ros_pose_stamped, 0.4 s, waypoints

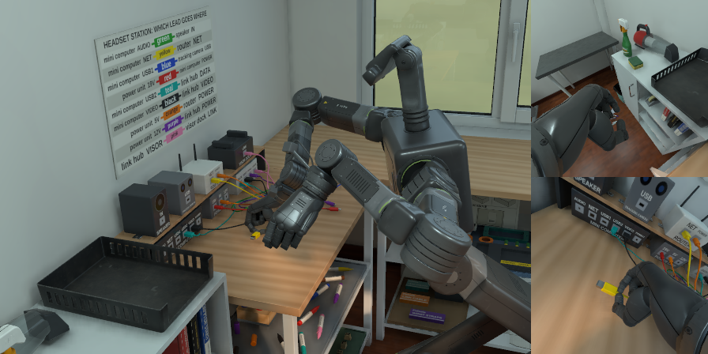R 478 -154 32, 8 16 -98, 90 -44 0, 0, tips 18 38 106, 19 52 108, 6 45 63, -10 42 56, -22 42 51. L 400 335 268, 35 -22 -91, -53 -85 0, 7, tips 17 -31 107, 18 -62 108, 6 -43 74, -10 -40 66, -22 -39 60. Base. Camera 331 1512 907, 6 -92 -38, -100 -5 -6
right_pose: {position: {x: 0.4782, y: -0.1541, z: 0.0318}, orientation: {x: -0.844, y: -0.528, z: -0.079, w: 0.048}}
right_gripper: {position: 0.0000}
right_thumb: {thumb_x: 0.0178, thumb_y: 0.0380, thumb_z: 0.1062}
right_index: {index_x: 0.0192, index_y: 0.0522, index_z: 0.1076}
right_middle: {middle_x: 0.0064, middle_y: 0.0447, middle_z: 0.0627}
right_ring: {ring_x: -0.0102, ring_y: 0.0422, ring_z: 0.0563}
right_little: {little_x: -0.0218, little_y: 0.0417, little_z: 0.0510}
left_pose: {position: {x: 0.4003, y: 0.3352, z: 0.2677}, orientation: {x: 0.941, y: -0.267, z: 0.202, w: 0.059}}
left_gripper: {position: 0.0065}
left_thumb: {thumb_x: 0.0173, thumb_y: -0.0314, thumb_z: 0.1067}
left_index: {index_x: 0.0178, index_y: -0.0625, index_z: 0.1076}
left_middle: {middle_x: 0.0060, middle_y: -0.0434, middle_z: 0.0737}
left_ring: {ring_x: -0.0098, ring_y: -0.0402, ring_z: 0.0661}
left_little: {little_x: -0.0217, little_y: -0.0387, little_z: 0.0596}
base: {forward: 0.0000, left: 0.0000, turn_left: 0.000}

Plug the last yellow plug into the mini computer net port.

right_pose: {position: {x: 0.5037, y: -0.1519, z: 0.0379}, orientation: {x: -0.903, y: -0.417, z: -0.098, w: 0.044}}
right_thumb: {thumb_x: 0.0198, thumb_y: 0.0519, thumb_z: 0.0977}
right_index: {index_x: 0.0222, index_y: 0.0391, index_z: 0.0988}
right_middle: {middle_x: 0.0064, middle_y: 0.0439, middle_z: 0.0632}
right_ring: {ring_x: -0.0101, ring_y: 0.0417, ring_z: 0.0567}
right_little: {little_x: -0.0215, little_y: 0.0421, little_z: 0.0505}
left_pose: {position: {x: 0.4008, y: 0.3356, z: 0.2676}, orientation: {x: 0.941, y: -0.267, z: 0.202, w: 0.059}}
left_thumb: {thumb_x: 0.0171, thumb_y: -0.0315, thumb_z: 0.1066}
left_index: {index_x: 0.0183, index_y: -0.0630, index_z: 0.1077}
left_middle: {middle_x: 0.0057, middle_y: -0.0438, middle_z: 0.0732}
left_ring: {ring_x: -0.0100, ring_y: -0.0402, ring_z: 0.0665}
left_little: {little_x: -0.0215, little_y: -0.0386, little_z: 0.0596}
base: {forward: 0.0002, left: -0.0001, turn_left: 0.001}
